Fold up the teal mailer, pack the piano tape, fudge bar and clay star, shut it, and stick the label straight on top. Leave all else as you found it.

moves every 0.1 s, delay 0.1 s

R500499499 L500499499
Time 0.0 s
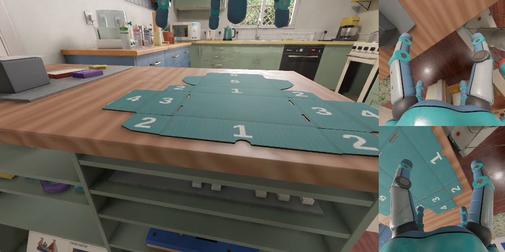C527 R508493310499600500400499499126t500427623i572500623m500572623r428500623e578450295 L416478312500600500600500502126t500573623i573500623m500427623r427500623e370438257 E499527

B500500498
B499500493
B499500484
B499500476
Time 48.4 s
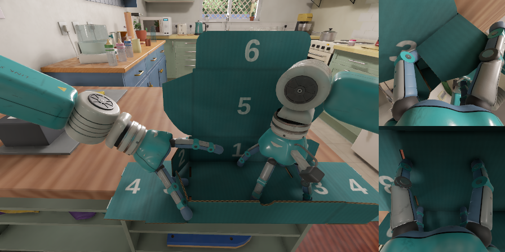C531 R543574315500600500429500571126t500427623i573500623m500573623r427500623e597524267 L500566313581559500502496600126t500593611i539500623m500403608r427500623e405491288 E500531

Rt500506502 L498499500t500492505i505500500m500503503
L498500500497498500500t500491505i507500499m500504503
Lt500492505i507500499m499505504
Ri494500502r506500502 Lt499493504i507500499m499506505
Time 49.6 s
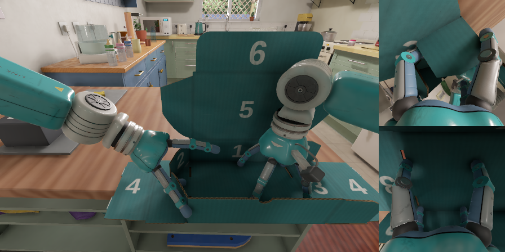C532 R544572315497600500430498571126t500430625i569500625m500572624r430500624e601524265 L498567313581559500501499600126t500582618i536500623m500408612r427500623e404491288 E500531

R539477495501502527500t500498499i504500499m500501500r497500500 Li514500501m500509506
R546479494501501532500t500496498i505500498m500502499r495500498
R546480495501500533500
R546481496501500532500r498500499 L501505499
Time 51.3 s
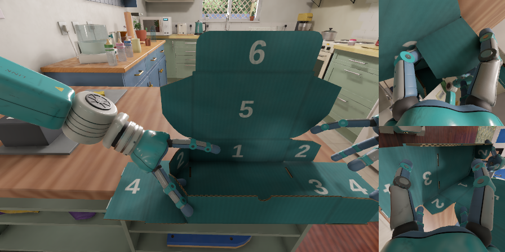C532 R573557312429571502452450572126t500428623i573500623m500573623r427500623e624523239 L498567313581559500501499600126t500583618i537500623m500411614r427500623e404491288 E500531

R493500462499498500500e507506468
R481499470 L500505499500500500500i507500501
R470499491500499500500 Li510500501m500509505
R473500517 Li513500501
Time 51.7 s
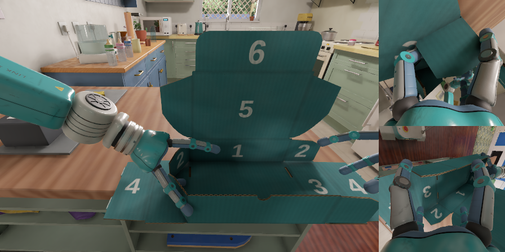C531 R569557301429571501451450571126t500428623i573500623m500573623r427500623e625525231 L498567314581559500501499600126t500583618i537500623m500411614r427500623e404491288 E500531

R482500535 L501505499i516500500m500509505
R478500533500500498500 Li517500500
R467500522500500497500
R462499512500500497500
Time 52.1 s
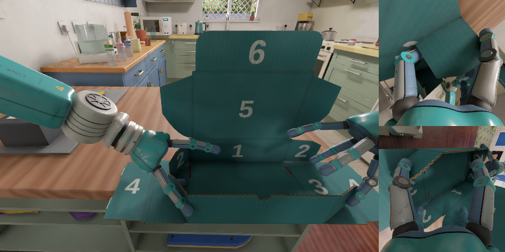C532 R559557311430572500449451571126t500425622i573500623m500573623r427500623e619527243 L498567313580560500501499600126t500583618i537500623m500412614r427500623e404491288 E500531

R467500505500499497500
R496500500500495499500t500503501
R528499499500489502500
R550499499499485502500t500502501
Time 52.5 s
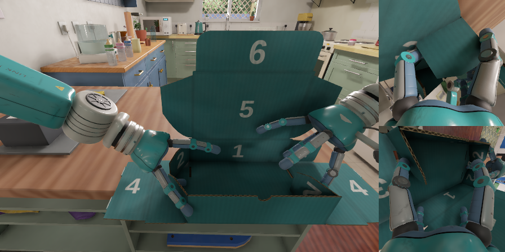C532 R551557314433574496443453567126t500427623i573500623m500573623r427500623e615526250 L498567313580559500501499600126t500583618i537500623m500411614r427500623e404491288 E500531

R557499500499482502500
R558498503499481502500t500499500
R551499507500481502500
R524499518500484502500
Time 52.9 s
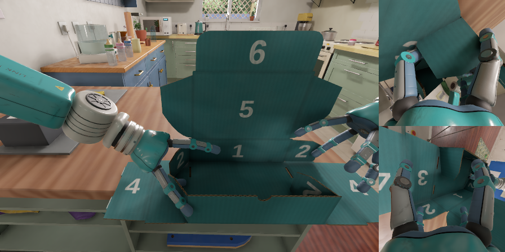C532 R575557314434572477429451551126t500428623i573500623m500573623r427500623e619517256 L498567313580560500501499600126t500583618i537500623m500411614r427500623e404491288 E500531

R495499525500488501500
R474499510500499499500
R466500489500511497500
R466501474501522497500
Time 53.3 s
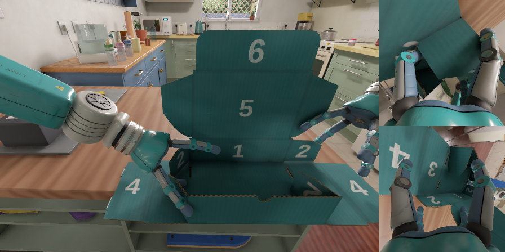C532 R573557320436571469424450542126t500427623i573500623m500573623r427500623e613515264 L498567313580559499501500600126t500583617i537500623m500411614r427500623e404491288 E500531

R467500471501528497500
R464499481501525497500
R460499494501518497500
R461499501500510498500r505500502
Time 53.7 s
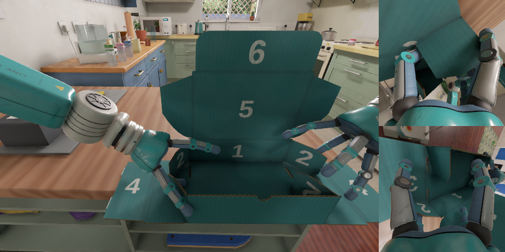C531 R558558311434575494441453566126t500427623i573500623m500573623r424500622e618525247 L498567313580560500501499600126t500583618i537500623m500411614r427500623e404491289 E500531

R465499502
R470499502500500500500r504500502
R476499500t500503501r504500502
R494498499500499501500t500503501r505500502
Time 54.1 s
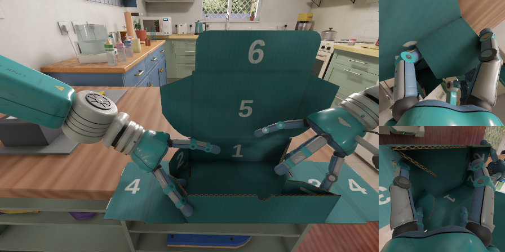C532 R544558312436577500446455571126t500425622i573500623m500573623r425500622e613528249 L498567313580560500501499600126t500583617i537500623m500412614r427500623e404491288 E500531

R517497497500499503500r504500501
R540497491500500505500
R554497484500501507500r499500500
R555499472500503508500r497500499
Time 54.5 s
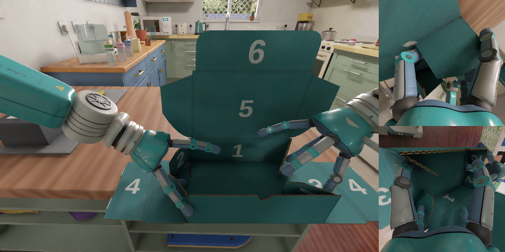C532 R549557310433574500448453571126t500428624i573500623m500573623r431500624e617527245 L498567313580560500501499600126t500583617i537500623m500412614r427500623e404491288 E500531

R550502462500504509500t500499500r497500499e523498442
R546503456501504509500e517497438 L500505499498500499500
R545504455501505508500e513494439 L501505500497499499500
R544504455500505508500 L501505500496499499500
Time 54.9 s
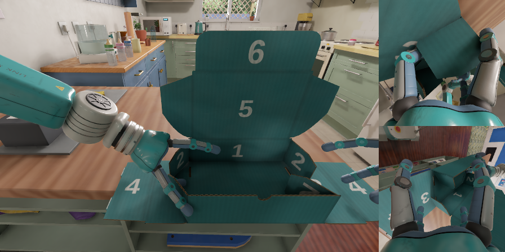C532 R574558292423564505459445573126t500427623i573500623m500573623r428500624e628525215 L498567313580560499501500600126t500583617i537500623m500412614r427500623e404491288 E500531

R543506456500504508500 L501505500495499499500
R539516462500504508500 L501505501494498499500
R532529470500503507500 L500504501494498499500i507500500
R519545485500502506500 Li511500500
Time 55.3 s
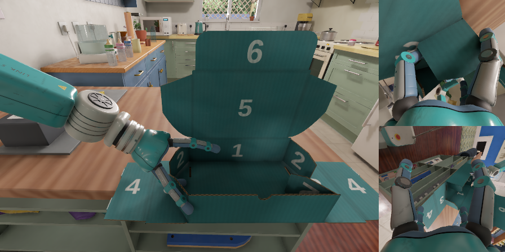C531 R590561276417555510470441575126t500427623i573500623m500573623r428500623e629522199 L498567314580560498500503600126t500583617i536500623m500411613r427500623e405491289 E500531

R507557497500500504500 L500505500i516500500
R501562503501499503500
R500558503501500503500
R500536502
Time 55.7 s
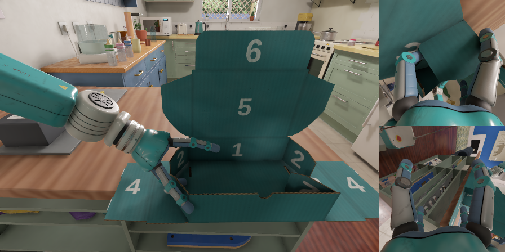C532 R595584272413548512476438575126t500427623i573500623m500573623r428500623e622530202 L498567314580560498499505600126t500583618i535500623m500411613r427500623e405491289 E500531

R500512501
R500501500
hold
hold
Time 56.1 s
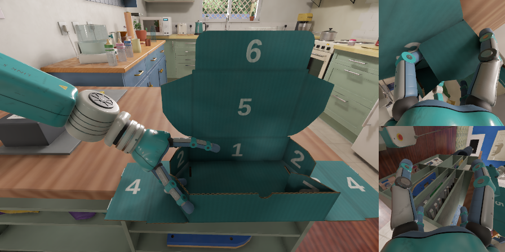C532 R595594273413547513477437575126t500427623i573500623m500573623r428500623e619534206 L498567314580560498499505600126t500583618i535500623m500411613r427500623e405491289 E500531

L500504499498499498500
L500504499499499498500
L500504498500499499500
L500504498501500499500
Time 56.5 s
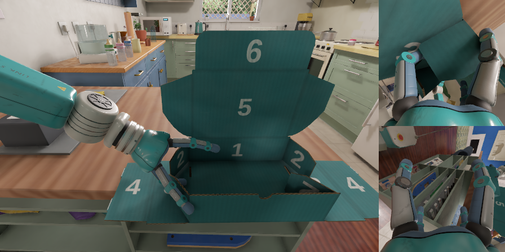C532 R595594273413547513477438575126t500427623i573500623m500573623r428500623e619534206 L498567314580559499499503600126t500583618i535500623m500411613r427500623e405491288 E500531

L500504498501500499500
L500504498501499499500i507500501
L500504498501500499500i512500501
Li517500501m500510506
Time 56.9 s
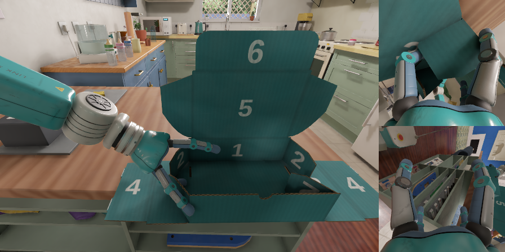C532 R595594273413547513477438575126t500427623i573500623m500573623r428500623e619534206 L498567313580560501498500600126t500582618i534500623m500411614r427500623e404491288 E500531

Li517500501
hold
R501495500500499499500 Li517500500
R503473500499499494500
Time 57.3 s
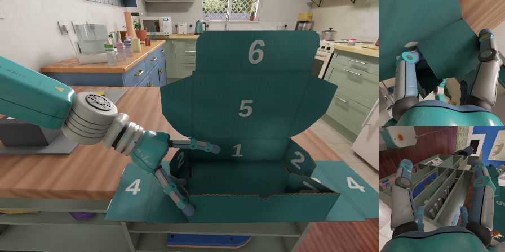C532 R595593273413548512476438574126t500427623i573500623m500573623r428500623e619534206 L498567313580560501499500600126t500582618i536500623m500412614r427500623e404491288 E500531

R504449499498498488500
R503436497498497485500
R501435499498497483500
R488442508498496478500
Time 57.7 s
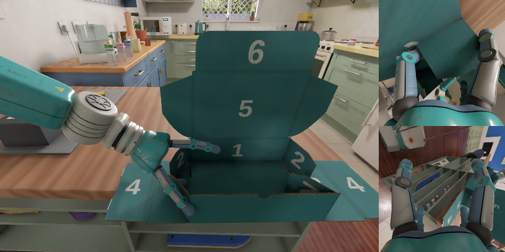C532 R597572272423563508463445575126t500427623i573500623m500573623r428500623e627524198 L498567314580560501499500600126t500582618i536500623m500412614r427500623e404491288 E500531

R473453517498494473500
R463465523498493472500
R460475525499494472500e505495564
R455483525500496475500e489509572
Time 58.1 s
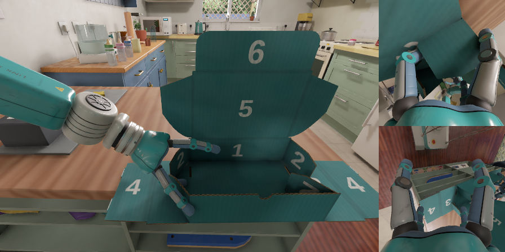C532 R584554281459591500436471571126t500427623i573500623m500573623r428500623e638511216 L498567313580560501499500600126t500582618i536500623m500412614r427500623e404491288 E500531

R447491524500497479500e474518577
R445501522500499484500
R450512518500500489500
R466524511500500493500e473513530
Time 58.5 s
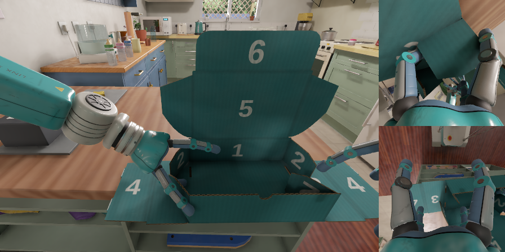C532 R564553289482598500429487570126t500427623i573500623m500573623r428500623e628518240 L498567313580560501499500600126t500582618i536500623m500412614r427500623e404491288 E500531

R486535504e488510505
R504531500
R515515499
R520502500
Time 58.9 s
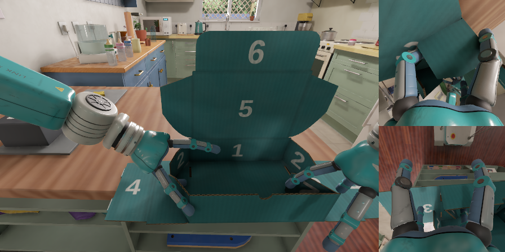C532 R561566292487599499429491570126t500427623i573500623m500573623r428500623e622522244 L498567313580560501499500600126t500582618i536500623m500412614r427500623e404491288 E500531

R521499500
R522498500
R522498500m500498501
R516493500
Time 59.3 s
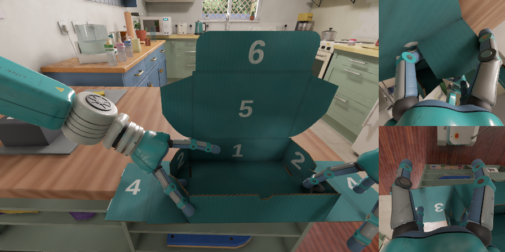C532 R569566292486599499429491570126t500427623i573500623m500574622r428500623e627519241 L498567313580560501499500600126t500582618i536500623m500411614r427500623e404491288 E500531

R508485501500500501500
R506475499500501506500m500498501
R511465495500501513500m500499500
R519473487500502520500
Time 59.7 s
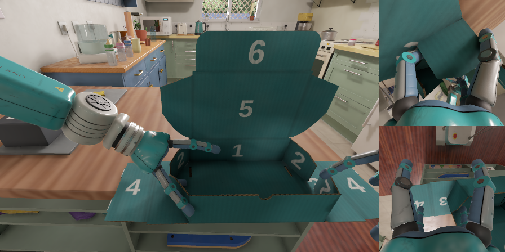C532 R574556291477597500431484570126t500427623i573500623m500572623r428500623e633512236 L498567313580560501499500600126t500582618i536500623m500411614r427500623e404491288 E500531

R526492478501504528500m500501500
R531507473502506532500
R534513472502506533500
R534518474502506533500
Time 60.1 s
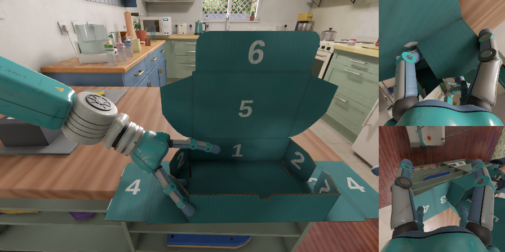C532 R584555282442581504446458573126t500427623i573500623m500573623r428500623e639509215 L498567314580560501499500600126t500582618i536500623m500411614r427500623e404491288 E500531

R531527476502506530500
R522540482502504524500
R510553493501501514500
R503562501501500506500
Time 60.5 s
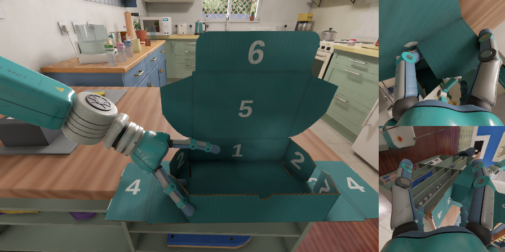C532 R596569273415551511473439575126t500427623i573500623m500573623r428500623e632518199 L498567314580560501499500600126t500582618i536500623m500411614r427500623e404491288 E500531

R501565503501499503500
R501552501
R500525500500500500500
hold
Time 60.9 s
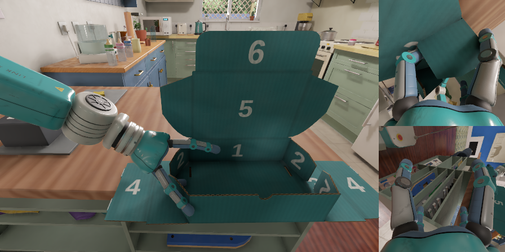C532 R596593274412547511476437574126t500427623i573500623m500573623r428500623e623531209 L498567313580560501499500600126t500582618i536500623m500411614r427500623e404491288 E500531

R500500500
R501499500
hold
hold
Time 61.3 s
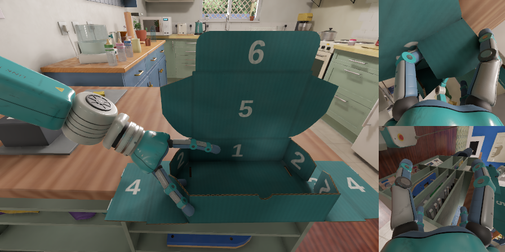C532 R596594274413547511476437574126t500427623i573500623m500573623r428500623e622531209 L498567313580560501499500600126t500582618i536500623m500411614r427500623e404491288 E500531

hold
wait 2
R500498515
R500496528
R500488526499500499500
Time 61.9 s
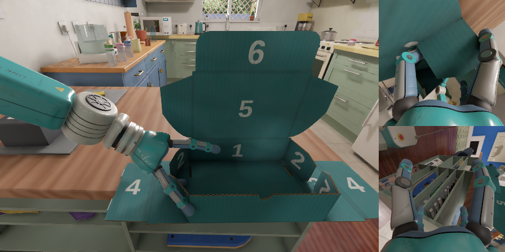C532 R596593279413547511476437574126t500427623i573500623m500573623r428500623e621532215 L498567314580560501499500600126t500582618i536500623m500411614r427500623e404491288 E500531

R500479516499500498500
R500470508500499497500
R499464503500499495500e517483488
R496459501499497491500
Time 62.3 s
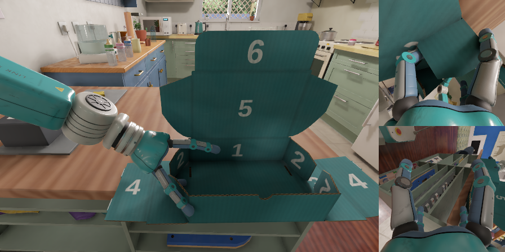C532 R596584285414551510473439574126t500427623i573500623m500572624r428500623e626527214 L498567313580560501499500600126t500583618i536500623m500411613r427500623e404491288 E500531

R492455500499494487500m500501499 Li506500500
R487455503500489486500 Li512500500
R481457505500485486500 Li514500500
R472462504500488485500m500504498 Li516500501m501514509
